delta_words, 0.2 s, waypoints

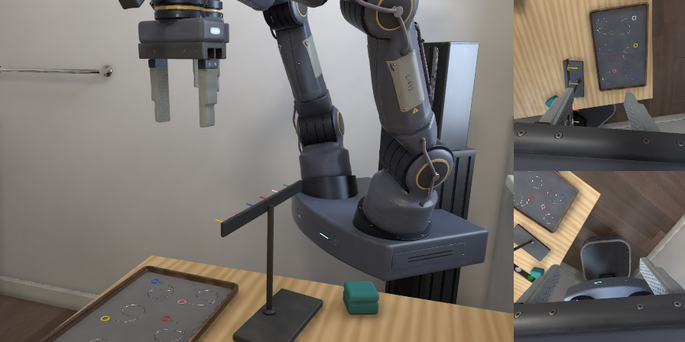R -100 55 902, 0 100 0, -34 0 94, 110. L -97 79 603, 1 100 0, -83 1 56, 70. Camera 1191, 0 25 97, 100 -1 0

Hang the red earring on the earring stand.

R left 4 away 10 L left 26 down 21 away 14 ccw 10 close 6
